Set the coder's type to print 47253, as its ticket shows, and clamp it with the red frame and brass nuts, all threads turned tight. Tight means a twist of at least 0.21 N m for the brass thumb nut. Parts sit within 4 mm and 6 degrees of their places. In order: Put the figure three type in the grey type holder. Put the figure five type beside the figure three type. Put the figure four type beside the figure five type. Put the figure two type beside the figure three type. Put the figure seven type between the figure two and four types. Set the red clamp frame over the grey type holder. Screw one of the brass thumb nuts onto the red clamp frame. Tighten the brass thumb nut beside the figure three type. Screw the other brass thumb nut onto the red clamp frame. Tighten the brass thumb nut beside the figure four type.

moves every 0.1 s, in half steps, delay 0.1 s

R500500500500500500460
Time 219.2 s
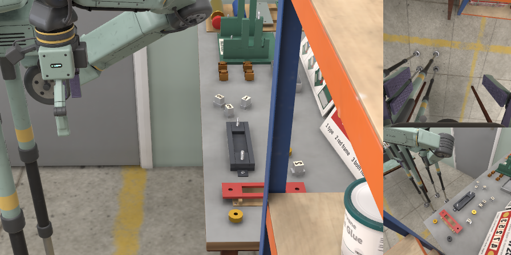C533 R445636473500600500510500401120e498608539

R512508517500498500460
R532518543500498500460
R550528568500496500460
R562536584500494500460
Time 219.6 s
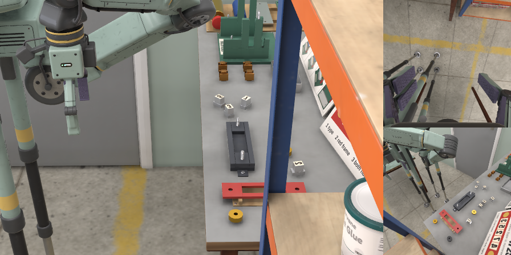C533 R450639479500600500512500401104e500611543

R567538591500494500460e511546622
R567536591502494499460e485522643
R566538593503492501460e459508658
R565538592503494501465e442506651
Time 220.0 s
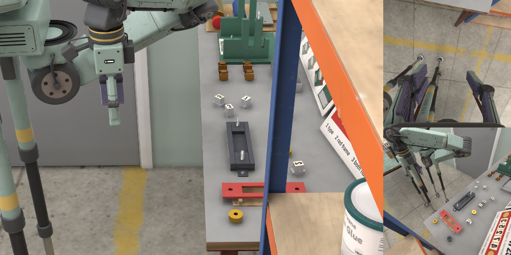C533 R464648499500600499517499401068e502620570

R567536591502494499500e434512637
R566536589502494499500e427516622
R567538591502494499500e418514611
R567538591502494499500e409508600
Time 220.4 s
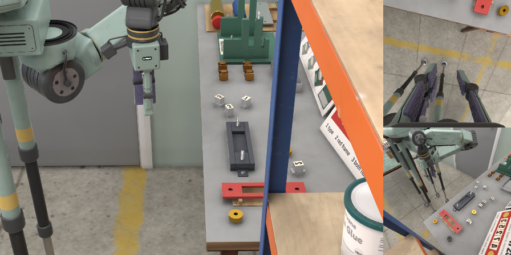C533 R479656519499600500521500402037e488624601

R564536590500494500500e402500585
R567538593501492497500e411508570
R569538592501492497500e420508556
R567538591502494499500e438518543
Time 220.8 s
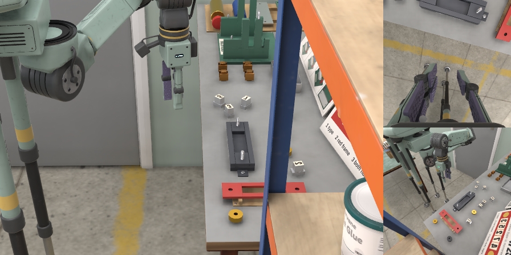C533 R493665539500600499526500404037e468626620

R566536589502494499500e442508532
R569538590501494497500e450506525
R569538592501494497500e465518520
R569538592502494499500
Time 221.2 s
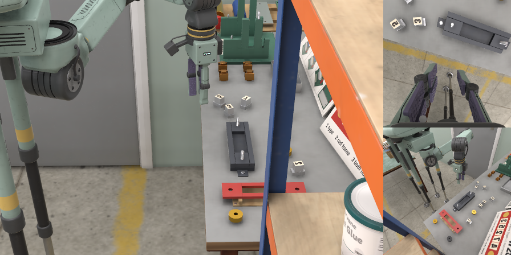C533 R508673558499600499530500405037e455629628

R568542588502494499500
R563544583501494497500
R551550565501494497500
R535558544
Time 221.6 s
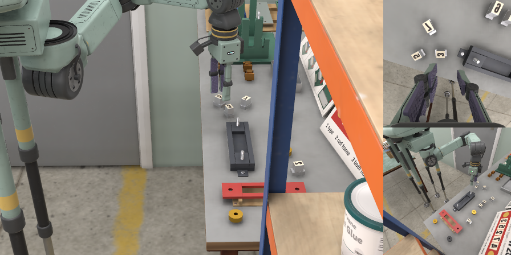C533 R522682577499600499535499406037e452636632

R518544520
R508520508
R503502501
hold
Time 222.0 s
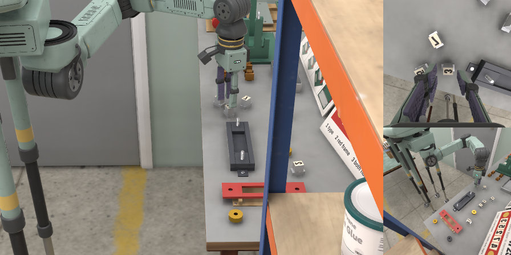C533 R525690581500600499535499406037e451641633

hold
hold
R501518497
R503534497
R503532497
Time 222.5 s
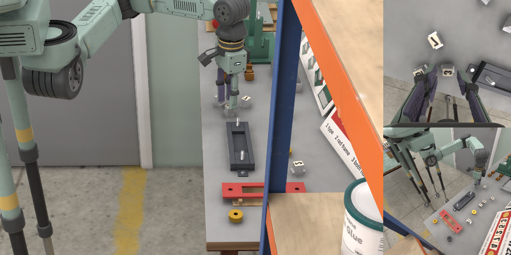C533 R525692581500600500536500407037e452642633

R501516497
hold
R498500501
R500500500500500500476
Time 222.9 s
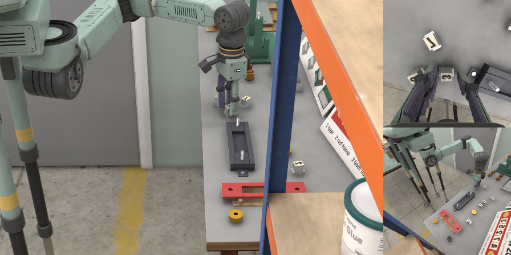C533 R525695581500600500536500407037e452644633

R500500500
hold
hold
hold
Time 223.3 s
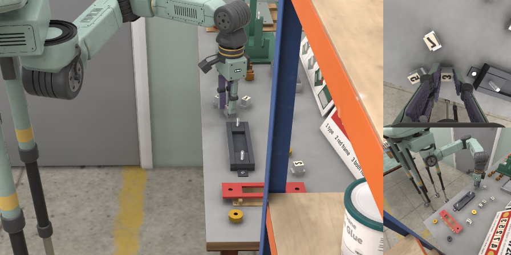C533 R525695581500600500536500407021e452644633

hold
hold
hold
R500500500500500500490
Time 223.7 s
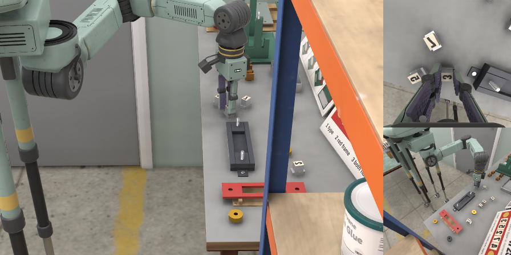C533 R525695581500600500536500407020e452644633

hold
hold
hold
hold
R500478500
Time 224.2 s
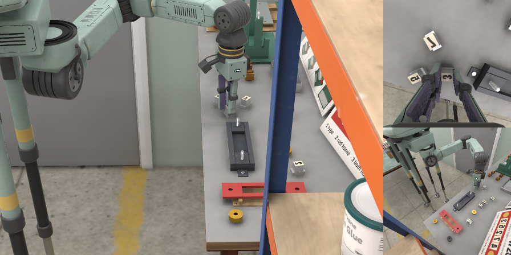C533 R525695581500600500536500407020e452644633

R500456496500496500500
R503434477500474500500
R507424453500448500500
R509444432501424502500
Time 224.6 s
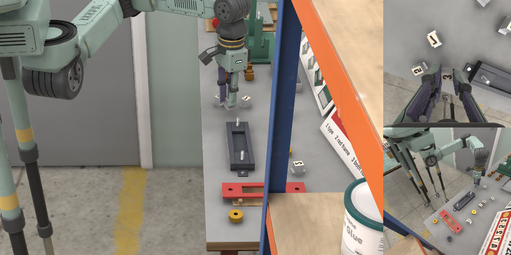C533 R525687579500600500543499410020e453639632

R511472416500406500500
R512496414500400500500
R512506414499400498500
R509520428499416498500
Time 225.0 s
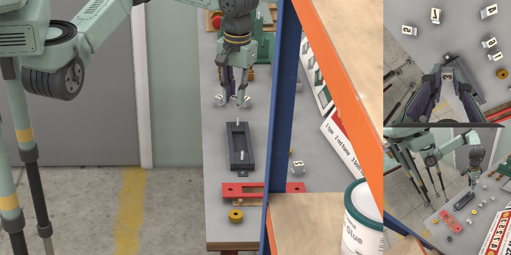C533 R528679562500600501589501454020e463627624

R507530447497438499500e538514481
R503524472497468499500e524530496
Re509516500
R500500500500498500500
